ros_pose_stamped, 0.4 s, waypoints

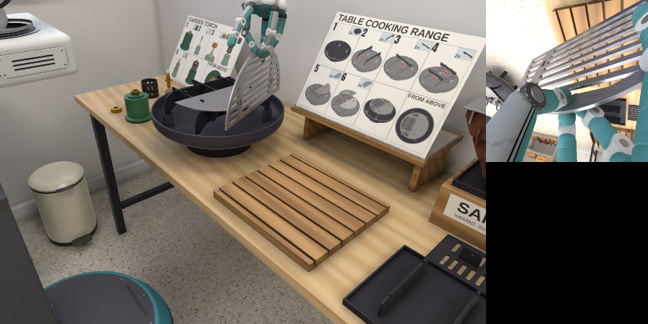R 548 -233 328, -36 -24 -90, 42 -91 7, 1, tips 0 -6 145, 89 -29 145, 6 7 147, -5 7 147, -89 -29 145. Base. Camera -46 -896 568, 54 65 -53, 77 -63 1
pose: {position: {x: 0.5481, y: -0.2332, z: 0.3277}, orientation: {x: 0.955, y: 0.202, z: -0.204, w: 0.080}}
gripper: {position: 0.0005}
thumb: {thumb_x: 0.0000, thumb_y: -0.0065, thumb_z: 0.1452}
index: {index_x: 0.0889, index_y: -0.0287, index_z: 0.1448}
middle: {middle_x: 0.0059, middle_y: 0.0072, middle_z: 0.1473}
ring: {ring_x: -0.0053, ring_y: 0.0074, ring_z: 0.1469}
little: {little_x: -0.0893, little_y: -0.0289, little_z: 0.1451}
base: {forward: 0.0000, left: 0.0000, turn_left: 0.000}

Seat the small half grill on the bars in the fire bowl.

pose: {position: {x: 0.5491, y: -0.2382, z: 0.3283}, orientation: {x: 0.955, y: 0.202, z: -0.204, w: 0.079}}
gripper: {position: 0.0163}
thumb: {thumb_x: 0.0000, thumb_y: 0.0171, thumb_z: 0.1271}
index: {index_x: 0.0890, index_y: -0.0287, index_z: 0.1447}
middle: {middle_x: -0.0101, middle_y: -0.0119, middle_z: 0.1293}
ring: {ring_x: 0.0096, ring_y: -0.0127, ring_z: 0.1289}
little: {little_x: -0.0892, little_y: -0.0288, little_z: 0.1452}
base: {forward: -0.0003, left: 0.0020, turn_left: 0.000}
